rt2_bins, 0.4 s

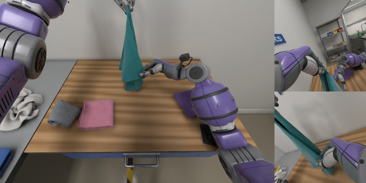R 556 -20 936, -9 91 -39, 99 7 -8, 0, tips 14 39 125, 18 53 126, 4 52 126, -12 47 121. L 594 28 1164, -18 -44 -88, -18 89 -41, 0, tips 15 -40 125, 21 -53 126, 5 -50 125, -13 -47 121. Base. Head 0 50. Camera 179 0 1254, 64 0 -77, 0 -100 0

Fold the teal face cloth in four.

0 120 108 138 98 110 127 255 128 128 128 128 128 128 128 128 128 128 128 128 121 141 128 132 124 164 255 128 128 128 128 128 128 128 128 128 128 128 128 128 128 128 128 128
